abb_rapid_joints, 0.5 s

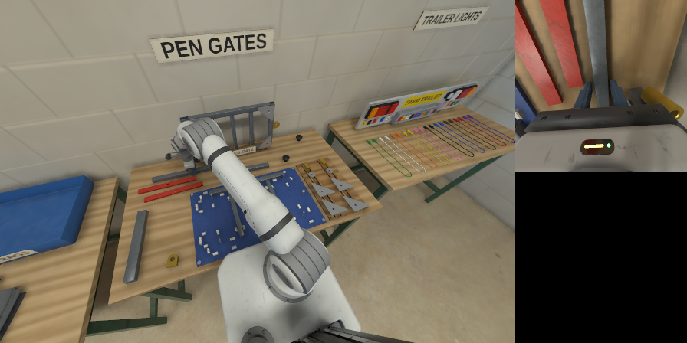R joints -24 65 67 -5 43 -62, 709 275 18, 12 -1 -99, 99 -1 12, 34. Torso joints 599. Base. Camera -4 126 776, 60 -20 -78, -31 -95 0
MoveAbsJ [-23.9,64.9,66.6,-4.5,42.6,-62.1], vmax, fine, tool0;
g_MoveTo 33.9;
Set_torso [598.5];
Set_base [0.0,0.0,0.0];

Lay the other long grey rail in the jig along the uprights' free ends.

MoveAbsJ [-23.8,65.7,66.2,-4.5,42.0,-62.2], vmax, fine, tool0;
Set_base [0.1,0.0,0.0];
